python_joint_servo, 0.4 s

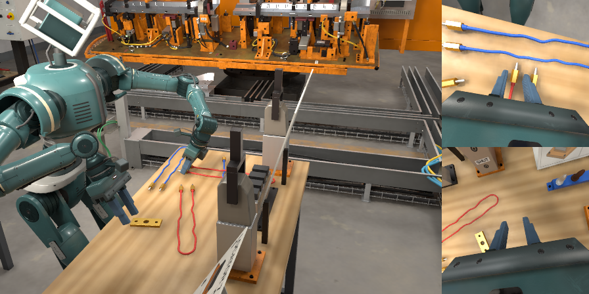R joints 31 74 -22 125 -113 85 -141, 439 -351 154, 45 0 -89, 0 -100 0, 32. L joints 77 35 -94 93 -80 93 57, 385 149 21, -43 0 -90, 1 100 -1, 32. Torso joints 405. Base. Camera 922 -1084 739, -28 86 -43, 95 30 -2
right.servo_j([0.540, 1.295, -0.386, 2.173, -1.974, 1.481, -2.453])
right.gripper.move(0.032)
left.servo_j([1.341, 0.613, -1.638, 1.621, -1.390, 1.620, 0.992])
left.gripper.move(0.032)
torso.move(0.405)
base.move(0.000, 0.000, 0.000)

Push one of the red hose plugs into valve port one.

left.servo_j([1.336, 0.613, -1.641, 1.621, -1.395, 1.614, 0.992])
